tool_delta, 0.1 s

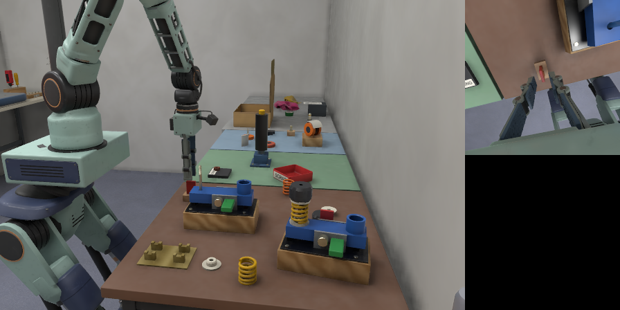R -132 388 1093, 0 100 0, -17 0 -99, 30. Base. Camera 483, 0 29 96, 100 1 0

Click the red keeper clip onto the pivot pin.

R500499519500500501500 B500500500
